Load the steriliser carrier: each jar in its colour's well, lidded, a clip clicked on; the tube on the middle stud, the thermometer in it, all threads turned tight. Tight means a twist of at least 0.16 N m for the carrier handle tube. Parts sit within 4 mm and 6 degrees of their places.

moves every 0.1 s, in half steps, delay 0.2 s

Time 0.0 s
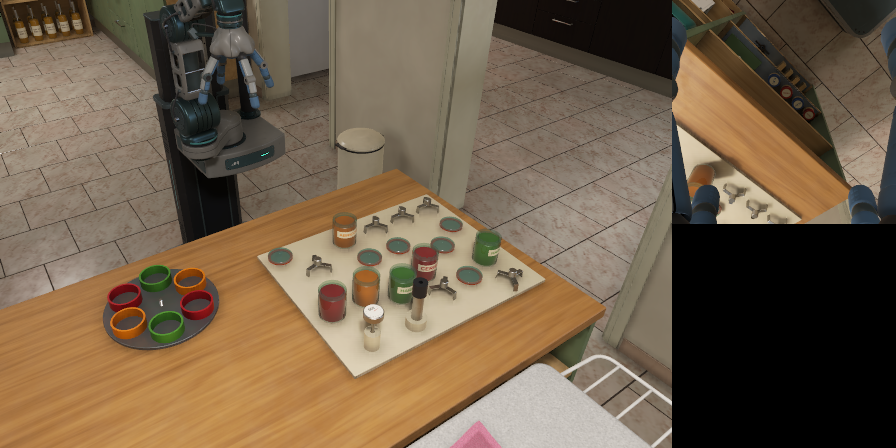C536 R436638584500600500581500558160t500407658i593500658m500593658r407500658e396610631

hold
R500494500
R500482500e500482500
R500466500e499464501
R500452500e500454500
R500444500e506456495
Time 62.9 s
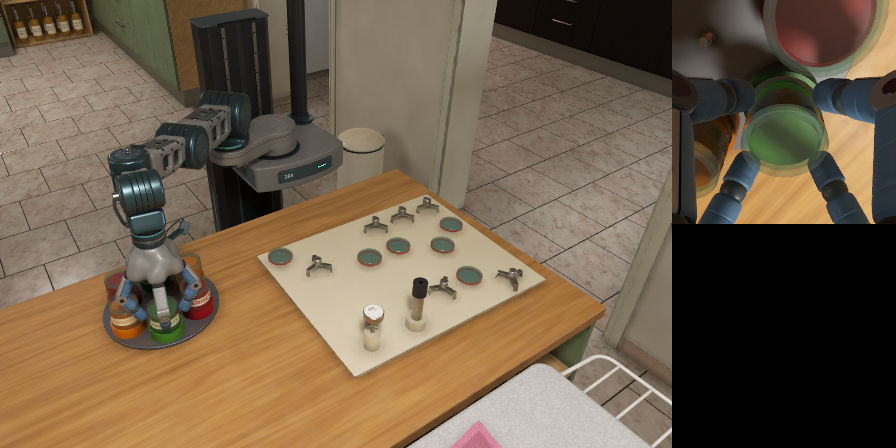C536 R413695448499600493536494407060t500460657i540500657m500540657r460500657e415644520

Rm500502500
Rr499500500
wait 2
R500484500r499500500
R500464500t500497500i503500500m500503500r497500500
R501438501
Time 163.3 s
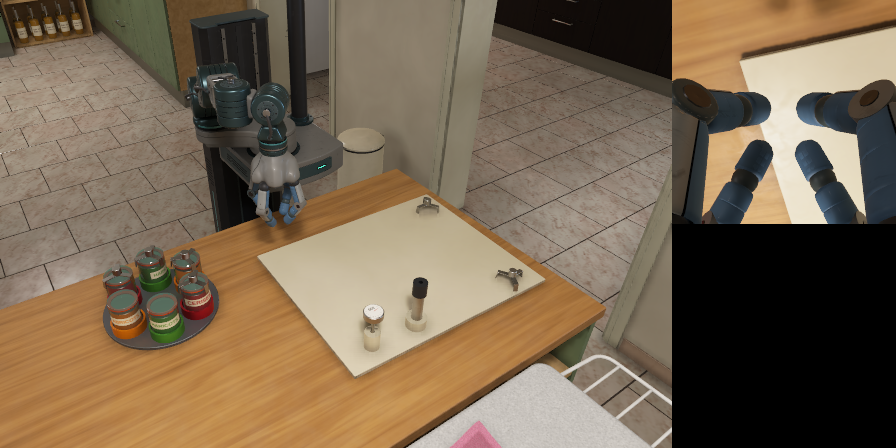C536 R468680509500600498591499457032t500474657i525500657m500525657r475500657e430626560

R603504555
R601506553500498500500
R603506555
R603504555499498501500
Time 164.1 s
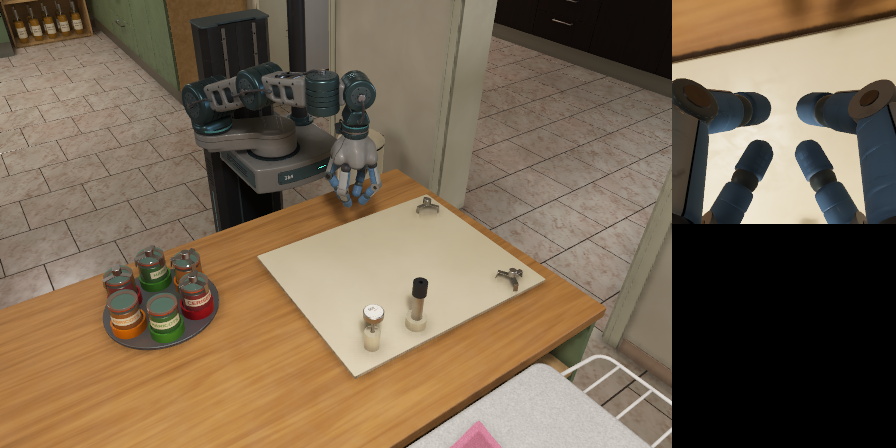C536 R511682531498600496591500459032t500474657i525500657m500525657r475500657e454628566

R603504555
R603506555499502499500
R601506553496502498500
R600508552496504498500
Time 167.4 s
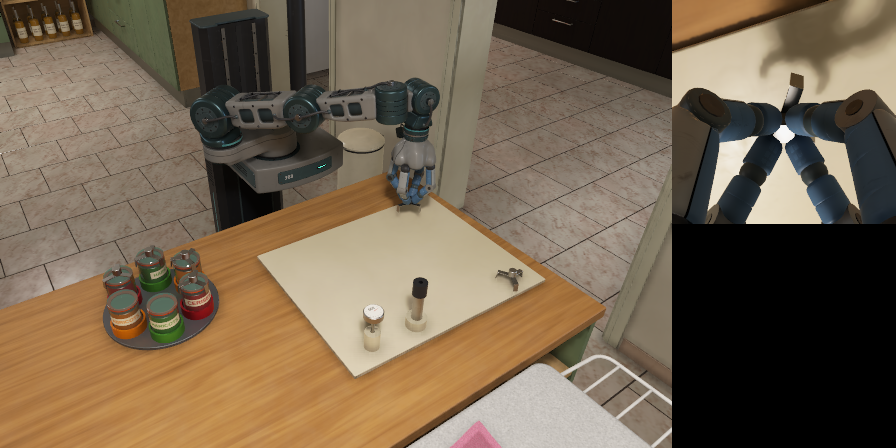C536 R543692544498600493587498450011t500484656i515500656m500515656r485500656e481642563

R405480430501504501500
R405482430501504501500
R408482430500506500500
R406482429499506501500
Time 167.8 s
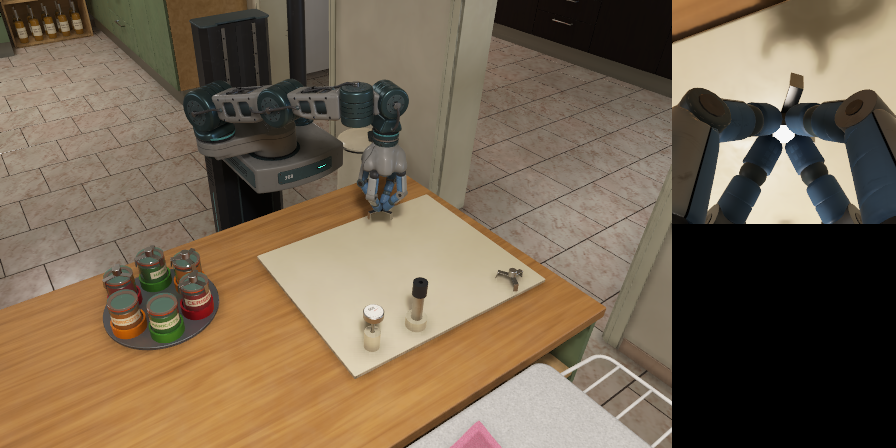C536 R523688530498600494585498448011t500484656i515500656m500515656r485500656e467637560

R408480430500504503500
R408482430501504501500
R406482429500504500500
R405482430500504500500
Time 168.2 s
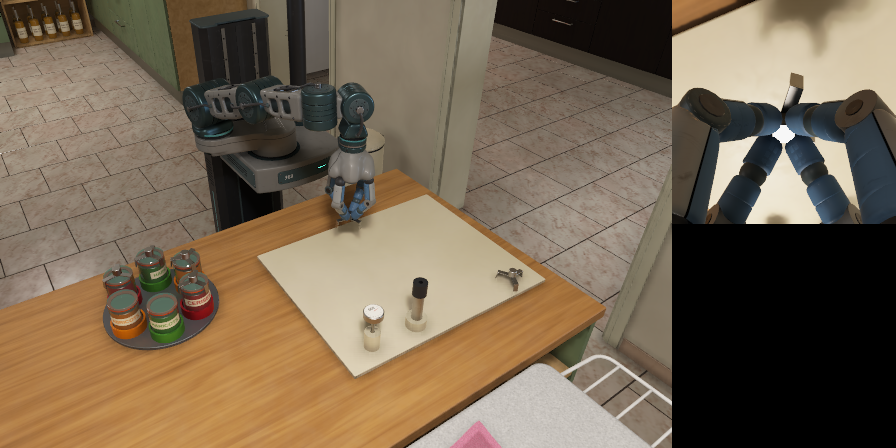C536 R506685517497600493584498446011t500484656i515500656m500515656r485500656e455633556

R408480430
R408480430
R408480430
R406480432499500501500
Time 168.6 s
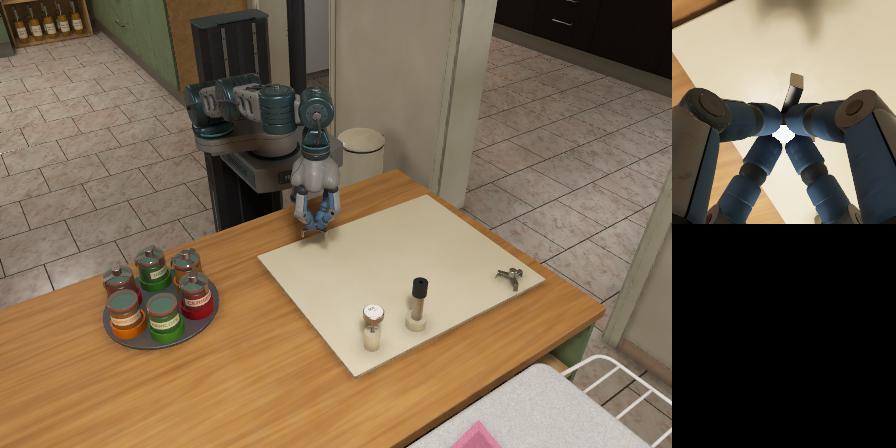C536 R484680501498600494583498444011t500484656i515500656m500515656r485500656e444629550

R408482430499498501500
R406482429
R406480429499496501500
R408480430499496501500
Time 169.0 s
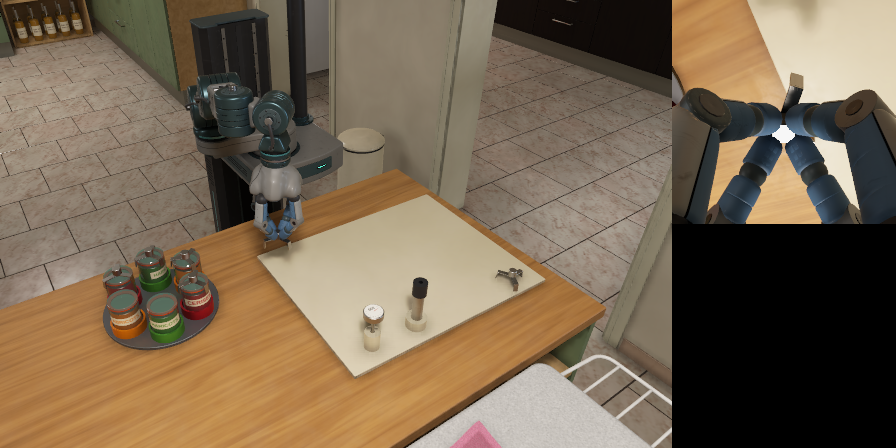C536 R465677486498600494583499444011t500484656i515500656m500515656r485500656e434625544

R408480430499494501500
R408482430499494501500
R406482429499492501500
R406486429499492501500
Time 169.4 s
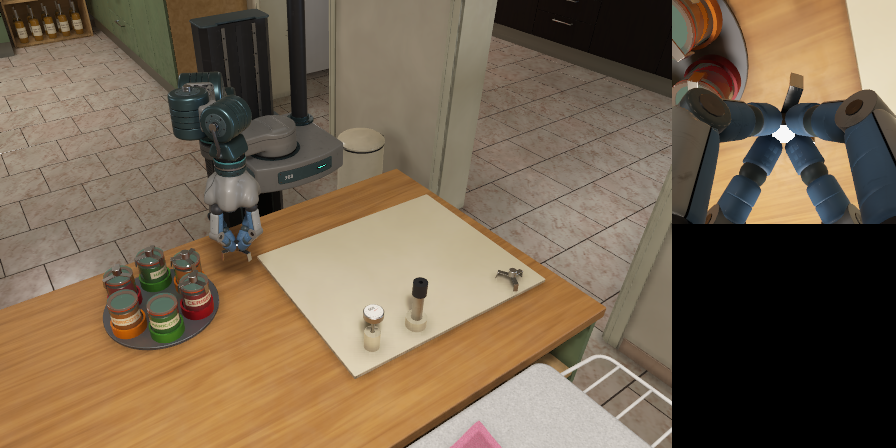C536 R445673472498600494585499447011t500484656i515500656m500515656r485500656e426622536

R408490427499490501500
R409502429497490503500
R415516432497488503500
R433530445497490503500
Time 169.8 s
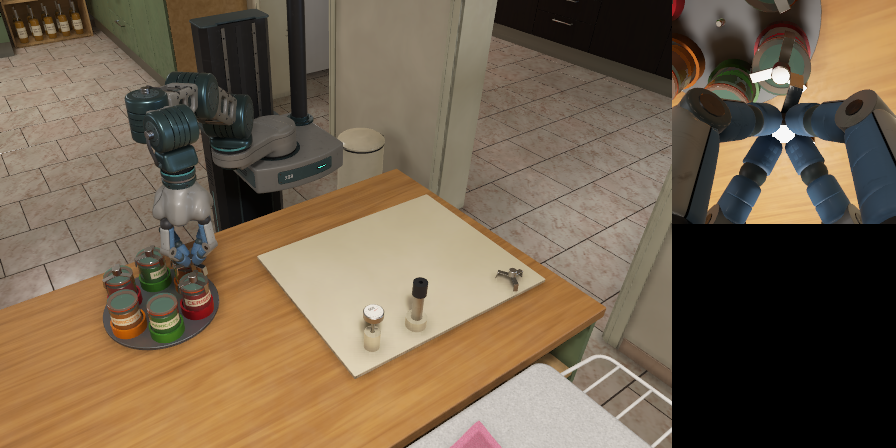C536 R428671459499600495588499452011t500484656i515500656m500515656r485500656e422618528

R459538465497496503500
R481530480
R492516488
hold
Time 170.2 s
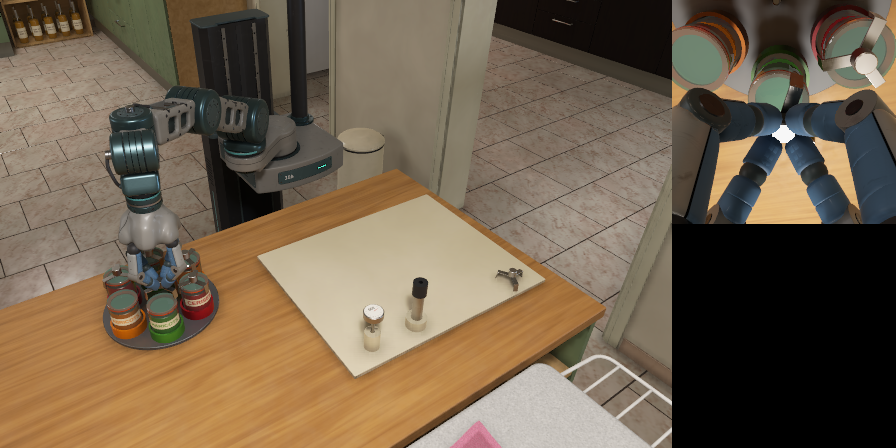C536 R414678449499600494591499458011t500484656i515500656m500515656r485500656e423624521

hold
hold
hold
hold
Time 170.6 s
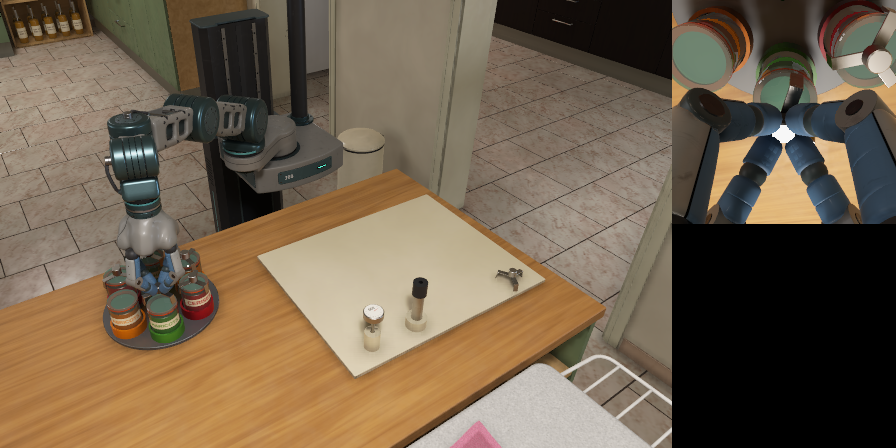C536 R414679448498600493591499458011t500484656i515500656m500515656r485500656e422628520

R500508500
R497516500
R497526500
R500528500
R501530501
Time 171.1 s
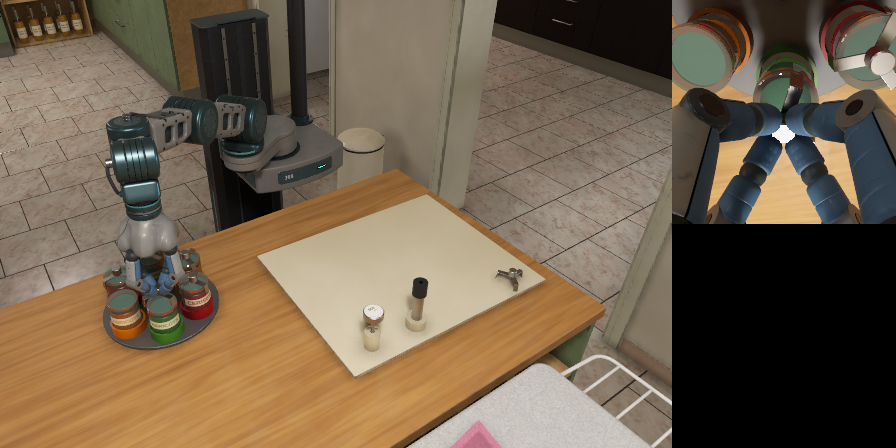C536 R413680448498600493591499458011t500484656i515500656m500515656r485500656e421630519

R501528501
R500524500
R500522500
R500526500t500517491r529499481
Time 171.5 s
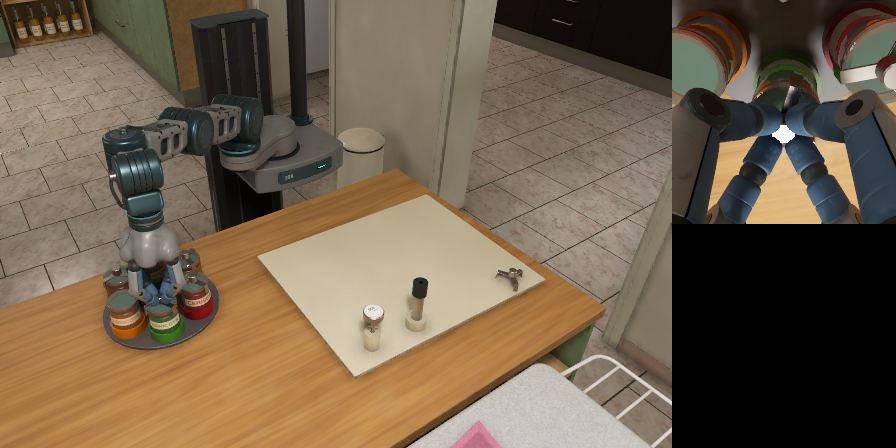C536 R413686447498600493591499458011t500484656i515500656m500515656r485500656e418635518

R500526500t500517490
hold
hold
R499514499
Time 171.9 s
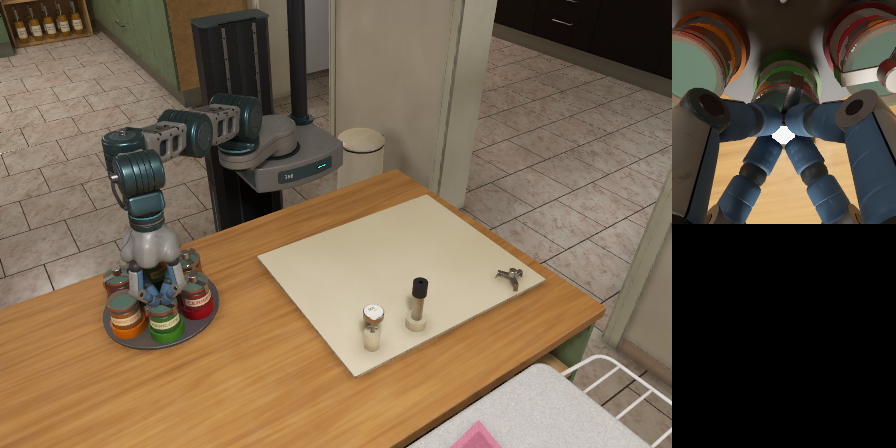C536 R413686448498600492591499458011t500485655i515500656m500515656r484500656e418636518

R500504500
R500494500
R500486500
R500486500
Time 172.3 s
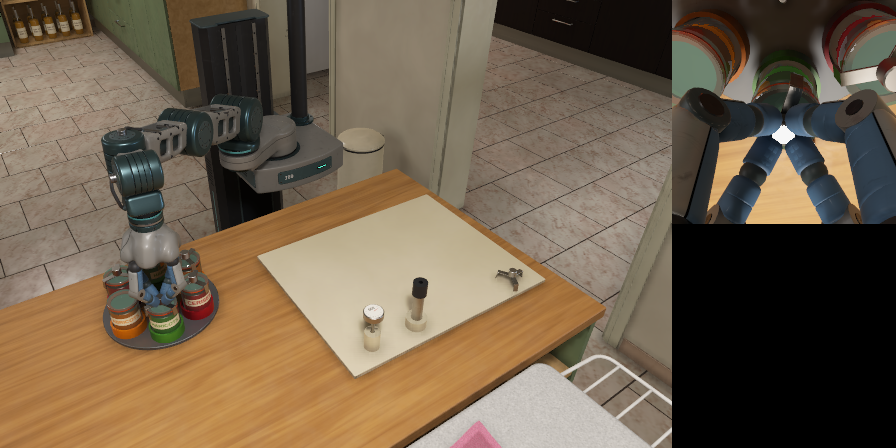C536 R413686448498600493591499458011t500485655i515500656m500515656r485500656e418635518

hold
hold
R500496500
hold
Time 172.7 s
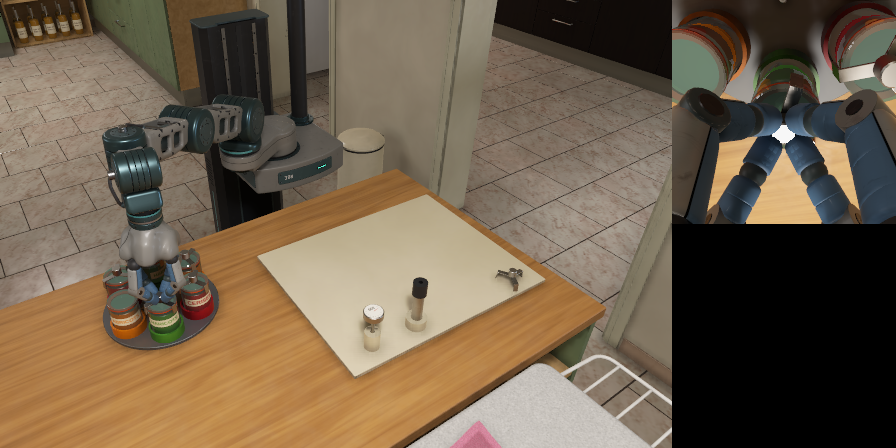C536 R413685448498600493591499458011t500485655i515500656m500515656r485500656e419633519

R501500501
R500508500
R500510500t500509496i484500492m500485492r515500492
R500506500t500499500i501500500m500499500r499500500
